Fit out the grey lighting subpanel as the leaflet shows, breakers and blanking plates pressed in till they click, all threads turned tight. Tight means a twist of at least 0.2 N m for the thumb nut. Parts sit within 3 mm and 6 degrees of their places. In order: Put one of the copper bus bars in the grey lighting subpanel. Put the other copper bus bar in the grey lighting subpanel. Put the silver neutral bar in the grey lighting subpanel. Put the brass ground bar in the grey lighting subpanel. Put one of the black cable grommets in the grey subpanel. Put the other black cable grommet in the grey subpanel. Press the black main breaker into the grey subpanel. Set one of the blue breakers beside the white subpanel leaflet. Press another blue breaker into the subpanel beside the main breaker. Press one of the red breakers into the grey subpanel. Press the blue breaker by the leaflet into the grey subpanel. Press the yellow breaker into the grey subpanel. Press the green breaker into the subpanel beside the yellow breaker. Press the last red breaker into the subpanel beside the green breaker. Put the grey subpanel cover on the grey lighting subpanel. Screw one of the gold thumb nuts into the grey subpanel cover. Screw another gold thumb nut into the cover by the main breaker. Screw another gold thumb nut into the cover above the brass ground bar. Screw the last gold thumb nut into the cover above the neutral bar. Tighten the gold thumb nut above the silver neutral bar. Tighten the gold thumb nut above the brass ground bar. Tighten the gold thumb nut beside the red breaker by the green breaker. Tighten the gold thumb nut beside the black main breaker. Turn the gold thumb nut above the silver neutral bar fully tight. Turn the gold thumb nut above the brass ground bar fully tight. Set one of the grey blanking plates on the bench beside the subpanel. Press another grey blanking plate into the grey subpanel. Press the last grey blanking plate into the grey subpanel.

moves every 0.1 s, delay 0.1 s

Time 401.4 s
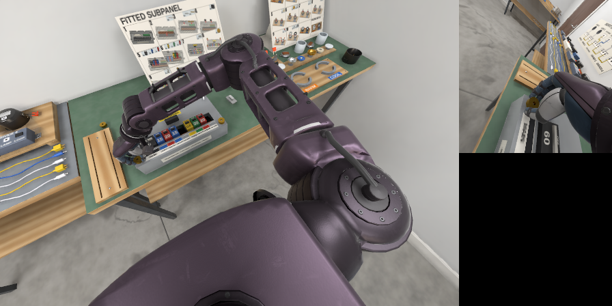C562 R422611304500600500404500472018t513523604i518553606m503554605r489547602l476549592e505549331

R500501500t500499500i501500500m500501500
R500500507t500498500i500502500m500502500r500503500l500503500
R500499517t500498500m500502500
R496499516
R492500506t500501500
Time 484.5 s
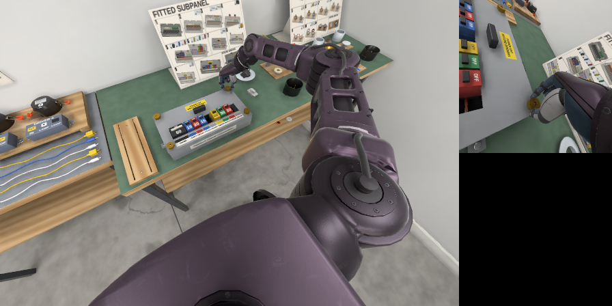C562 R495612389501600500409501541008t503525603i516552604m505538553r492535547l482535542e556554330

R501498503501520501500t522535481r500501500e508489498
R501498503501518501500
R502498504501517500500t520536479i504472484
R505499505500516499500t497522488i505471483
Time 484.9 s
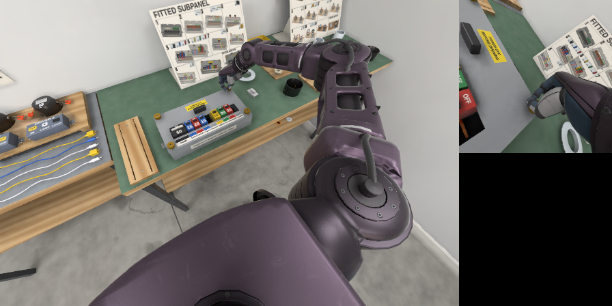C562 R494612389500600500421500561000t525552591i515543602m505538553r492535547l482535542e559551329

R508497503500515500500t492503501i504477485r499501499
R510496501501514500500t491498506i504480488
R510496501501514500500t491473515i498511505m500499510r500498508l501498508
R510496502501514499500t490474514i497512505
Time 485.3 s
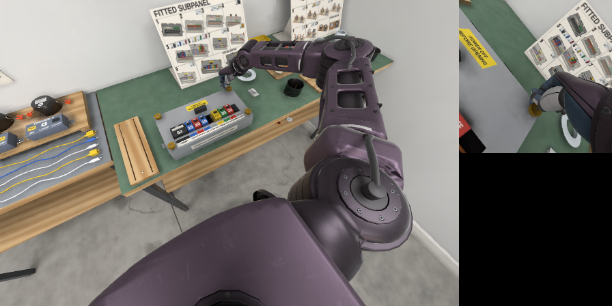C562 R494612389499600500434500575000t524554593i515542603m505537554r491535548l482534543e559550329

R510497503501514499500t489476512i497513504e501493501
R508499503500514499500i497509502l500500502
R507502502500512499500t489486504r500500501
R506502501500507499500t485485504i500498499
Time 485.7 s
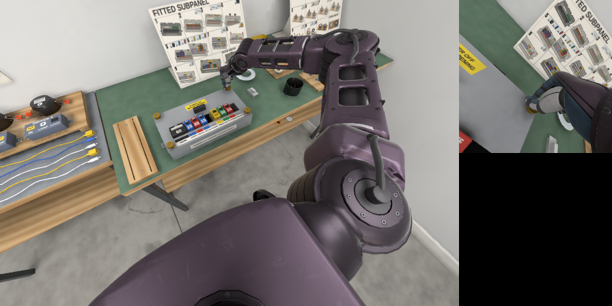C562 R495610390499600500448499585000t525539601i512555607m505537563r492534555l482533550e558547330

Rt485483504i501496499
Rt484481504i501496499
Rt482480503
R501499499500500500500t482479503
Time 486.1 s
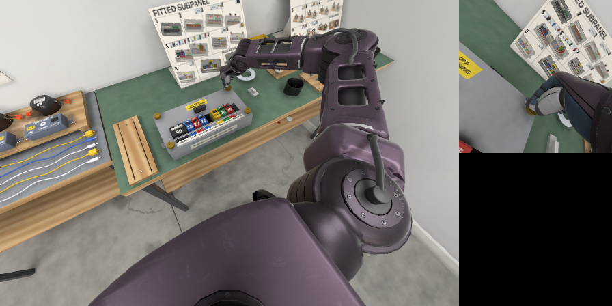C562 R494610390499600500449499586000t523536602i513551606m505537563r492534555l482533550e558547330

Rt480478503
Rt478479502
Rt478481501
Rt477481500
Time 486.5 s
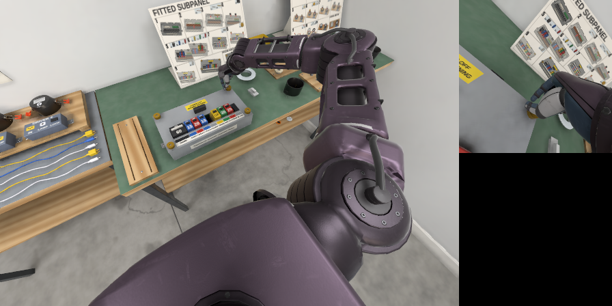C562 R493610390499600500449499586000t517532603i513550606m505537563r492534555l482533550e557547330

Rt477481500
R509497499t477481499
R510493499
R510490500t477481499
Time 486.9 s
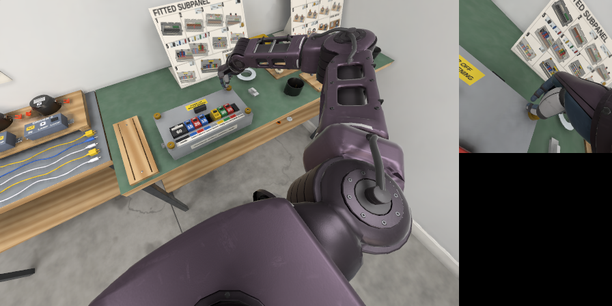C562 R493608390499600500449499586007t511524605i513550606m505537563r492534555l482533550e558546330

R508491500
R500492500t508507501
R497493499t517514502
Rt518515501
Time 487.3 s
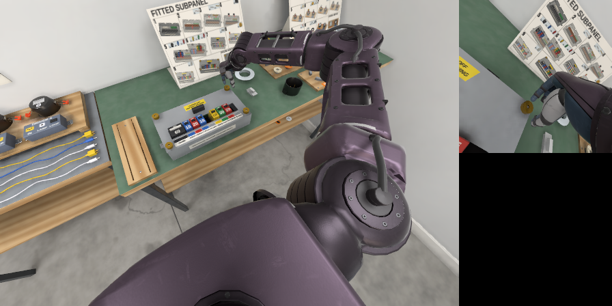C562 R494606390499600500449499586012t502519605i513550606m505537563r492534555l482533550e557545329

hold
hold
R500499499500492500500t501496500i499506500
R500498499500484500500t500488500i499512499
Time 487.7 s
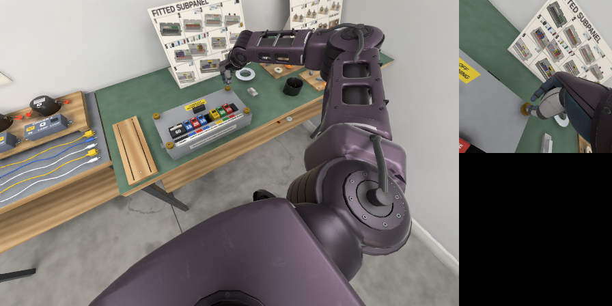C562 R494605390499600500446500584004t512528604i513551606m505537563r492534555l482533550e558545329

R501497499500478500500t500488500
R502497499500476500500
R502497499500474500500i500503500
R501497499500473500500
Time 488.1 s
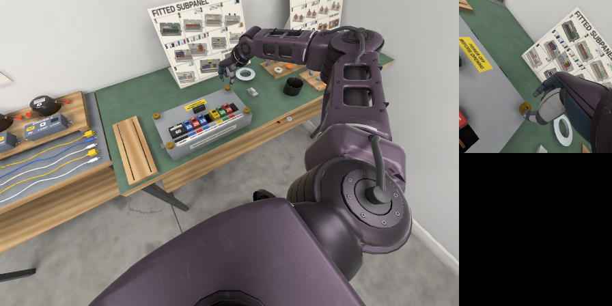C562 R495604390499600500423500563021t512516604i512562605m505537563r492534555l482533550e558547329

R501497499501472500500
R501497499501472500500
R501497499501473500500
R500498499500474500500
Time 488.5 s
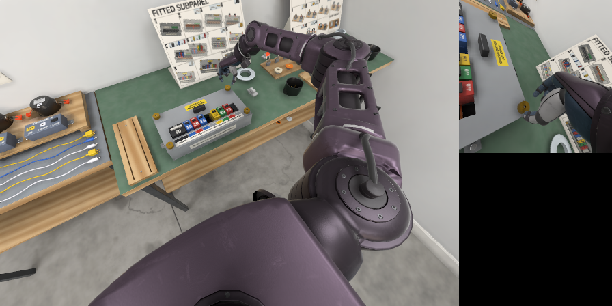C562 R495603390499600500404499530021t512516604i513562605m505537563r492534555l482533550e554551330

R501500499500476499500
R501502499500480499500
R500506498501487500500
R500509498501494500500
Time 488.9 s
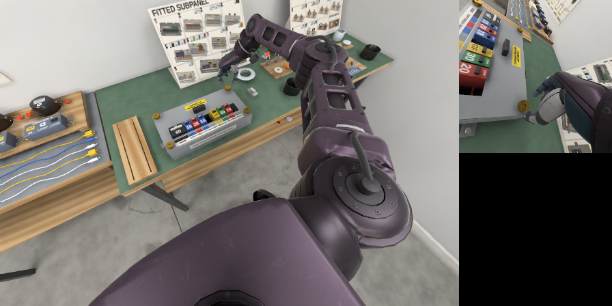C562 R496605390499600500400499503021t512516604i513562605m505537563r492534555l482533550e547554332

R500507498
R500502499
hold
hold
hold
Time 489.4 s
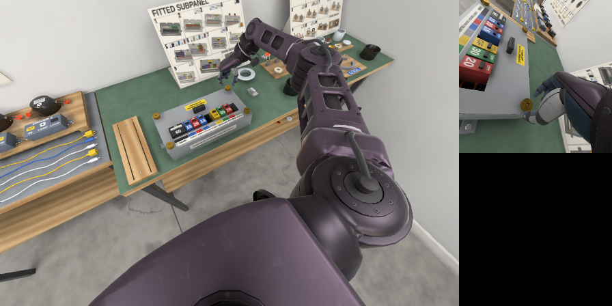C562 R496607390499600500400499501021t512516604i513562605m505537563r492534555l482533550e546555333

R500505498e499499501
R500510498
R500510498
R499507498
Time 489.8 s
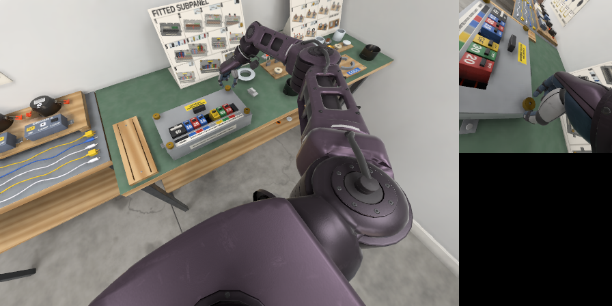C562 R496610390500600500400500501021t512516604i513562605m505537563r492534555l482533550e545556333

R499504498
hold
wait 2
Rt500513500i500489500
hold
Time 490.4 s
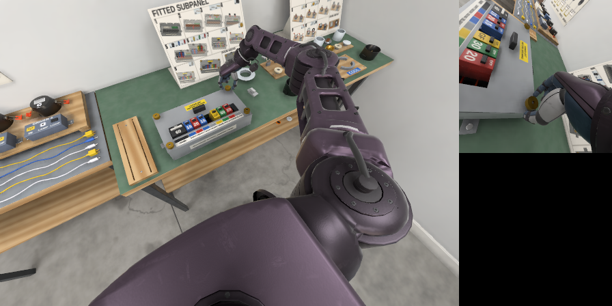C562 R496611390500600500400500501021t512516604i513562605m505537563r492534555l482533550e545556332

Ri501489500
Rt502510497i502490497m500500499r500500499
Rt503523490i504477490m500500497r500500498l500500498
Rt505535482i506466481
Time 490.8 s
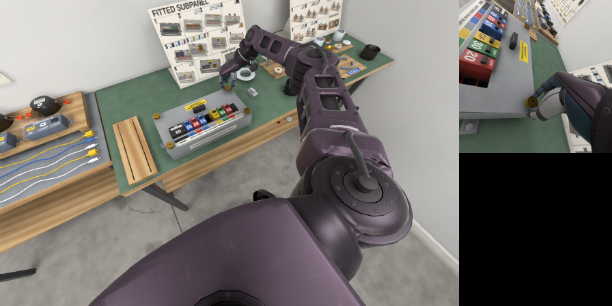C562 R496611390500600500400500501010t512524605i513555605m505537562r492534555l482533550e545556332

Rt505535482m500500497r500500497
Rt506536482i507466482m500500497l501500498
Rt507536482r500500498
Ri506466481m500500497r500500498l501500498
hold
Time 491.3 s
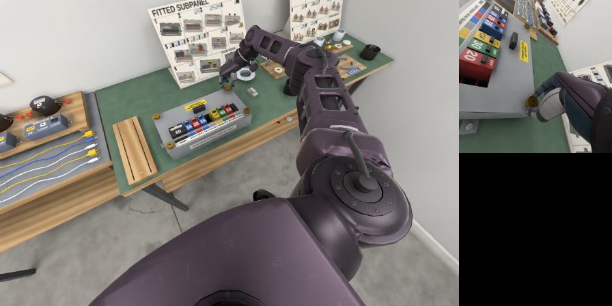C562 R496611390499600500400499501009t511525604i513555605m506537557r492533551l483533546e545556332

Rm500500497r500500498l500500498
hold
R500498499500502500500m500500498r500500498l500500498
R500498499500510500500
R500499499500518500500m500501498r500501498l500501499
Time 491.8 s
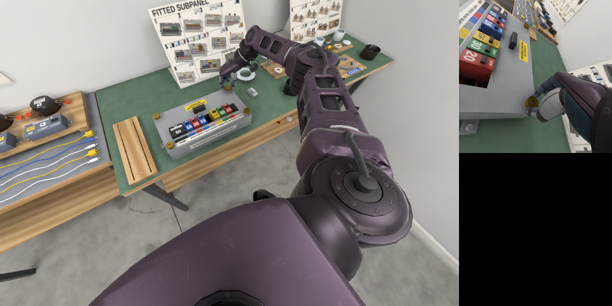C562 R496611390500600500400500506009t511524604i513554605m506537554r492533549l482533544e547556332

R500498499500523500500
R500498499500523500500t510536481l500501499
R500499500500522500500
R500499500500521500500
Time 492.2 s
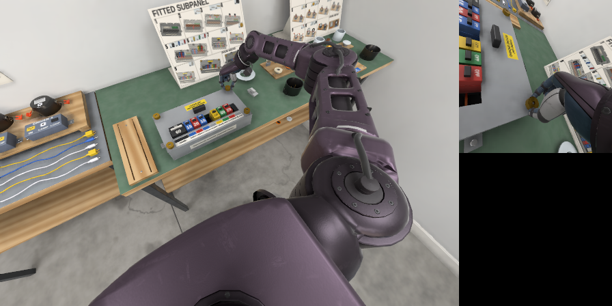C562 R496611390500600500407500536008t508526604i513554605m506538553r492534548l482534543e554554330

R499498497500520500500t512535482i506467482r499501500l500501499e510488497
R499498496500519500500
R499498497500517500500
R499498497500515500500t516534482i506468482r500501499
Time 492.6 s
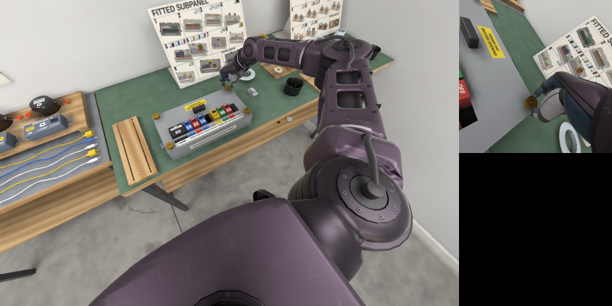C562 R496611390499600500419500558006t505527603i514553605m506538553r491535547l482535542e557550329

R499498497500514500500
R499498497500514500500t519534482
R499498497500513499500
R499498497500513499500t521534481i506470483
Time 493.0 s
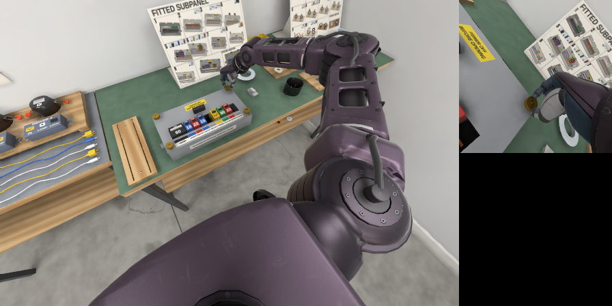C562 R495611390499600500431499572005t503528603i514552605m506538553r492536547l482535542e558547328

R499498496500513499500t513532484i505469482
R498498496500513500500
R494497493500513500500t511527485i507469482
R495497492500512499500t511519490i506470483e497496501
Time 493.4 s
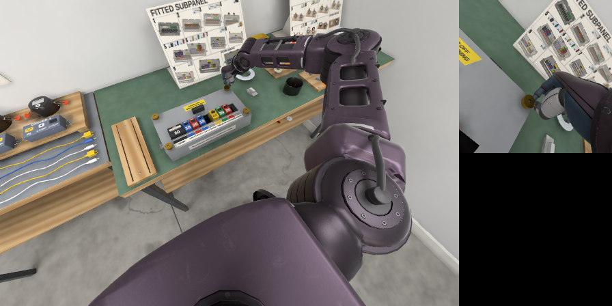C562 R495611390499600500445499584000t509549594i514547603m506538552r492536547l482535542e557546328

R498497492500508499500t506507497i505473485e497496501
R499498492t506506498i505475486r500501500
Rt506502500i504478489
Rt506498502i503482492
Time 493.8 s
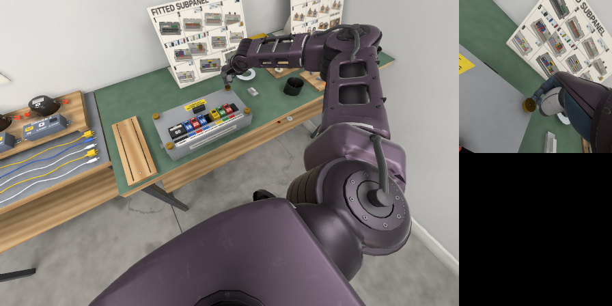C562 R496611390499600501451499587000t508549595i514548604m506539553r492536547l482535542e557545328

Rt505496503i502485493
R499497493t506493505i502488495
R499493492t506491505i502490496
R500490492t506490506i502491497
R500486492t506489506i501493498
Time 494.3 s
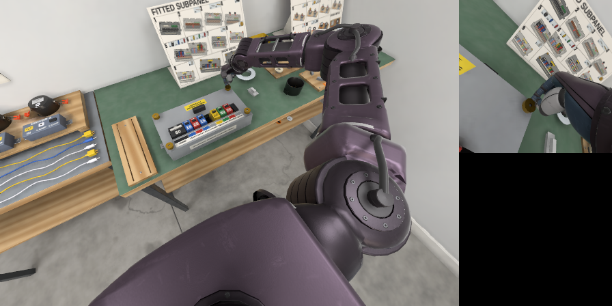C562 R496609390500600500451499587000t509546597i514550605m506539553r492536547l482535542e558544328

R500489495
R500493499t501488505i499501501m500499507r500498506l501498506
R500497501t501490503
R499498500i499503501m500499506
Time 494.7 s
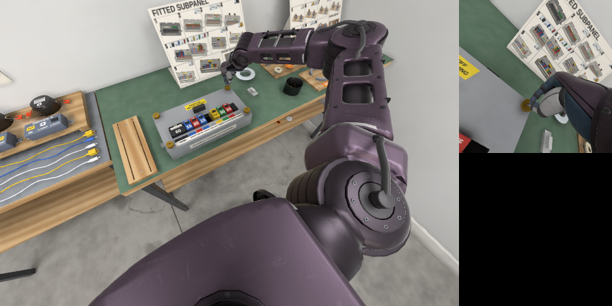C562 R496606390500600500451500587000t512532604i513548605m506537557r492535551l482533546e558543329

hold
Rm500500502r500500502l500500501
Rl500500502
hold
Rt500499501i500502500m500500502r500500501
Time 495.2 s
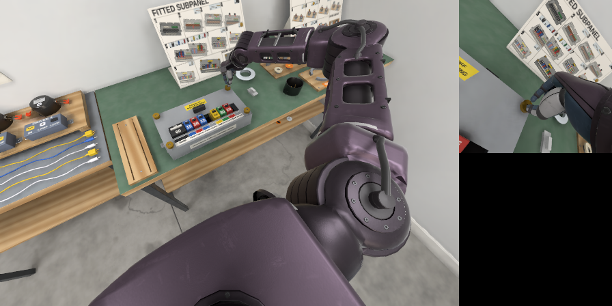C562 R495606390500600500451500587002t512529604i513549606m506537561r492534554l482533550e558543329

R501495496500496500500t500487501i499513500
R504488491500490500500t500487500r500499501
R508487485500481500500
R512492479500472500500
R514498475500467500500
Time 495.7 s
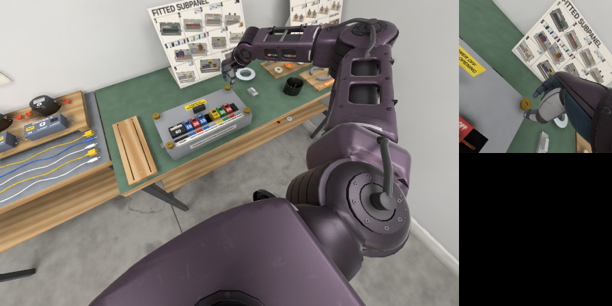C562 R498602386500600500436500577020t512517604i512562606m506537562r492534555l482533550e564543326

R514500474500466500500
R514500474500465500500
R514500473499464500500
R514500474499465500500
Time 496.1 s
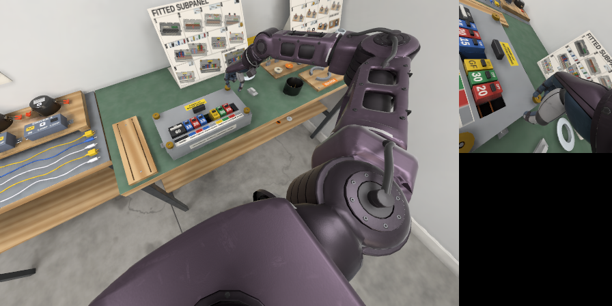C562 R503602376500600501408500539021t512516604i512562606m506537562r492534555l482533550e571546322

R514500474499465500500
R514500474500465500500e504502498
R514500473499464500500e502500499
R513500474499465499500
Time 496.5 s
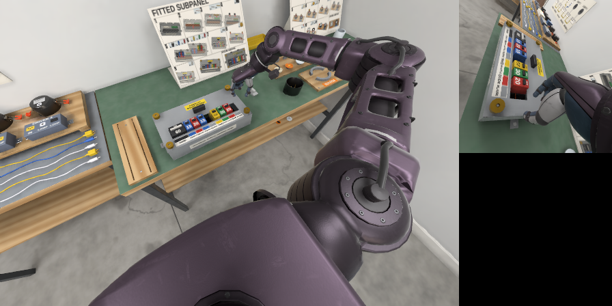C562 R509603366500600501400500492021t512516604i512562606m506537562r492534555l482533550e574548320

R513502475499466499500
R510506481499474499500
R506511488499485500500
R502511494
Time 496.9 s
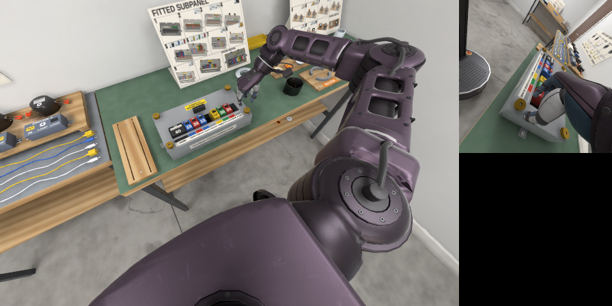C562 R514604358500600500412500453021t512516604i512562606m506537562r492534555l482533550e573549321

R500506498
R499502499500500499500
hold
hold
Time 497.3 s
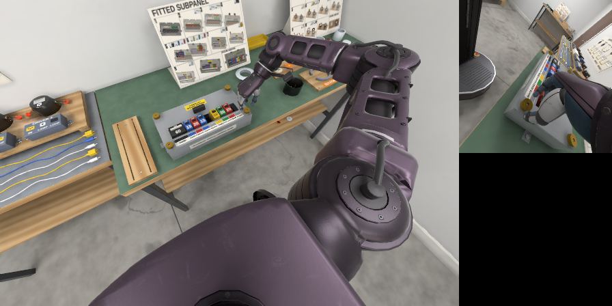C562 R514606357500600500413500451021t512516604i512562606m506537562r492534555l482533550e573549321

R500500499
R500505499
R500511498
R500511498
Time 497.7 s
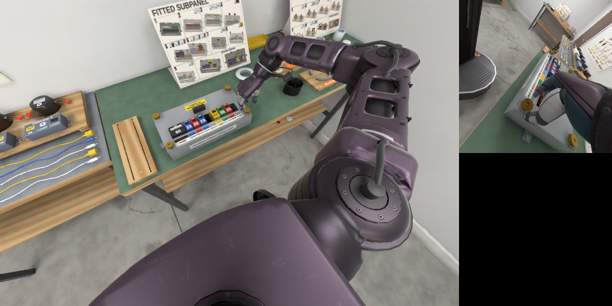C562 R514608357500600500413500451021t512516604i512562606m506537562r492534555l482533550e573550321

R500508499
hold
R499501499
hold
